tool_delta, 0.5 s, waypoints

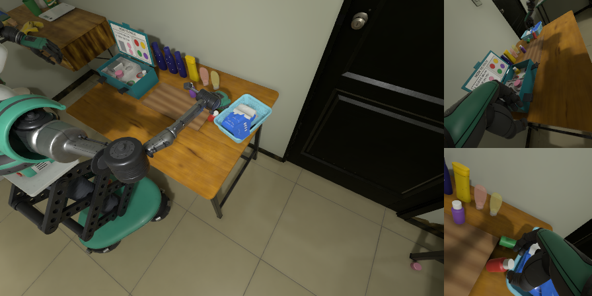R -79 701 633, -19 97 15, 56 -2 83, 38, tips 15 20 124, 24 73 125, 7 73 126, -10 40 66, -21 39 59. L -896 606 916, 17 99 1, -99 17 -2, 22, tips 15 -29 125, 21 -65 125, 4 -65 126, -13 -66 122, -28 -68 109. Base. Camera 1528, -6 86 51, 100 7 0

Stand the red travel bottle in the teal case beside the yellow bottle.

R498499533501500501501t500500500i500499500m500500500r500500500l500500500 L500500500500500500501t500500500i500500500m500500500r500500500l500500500 B500500500
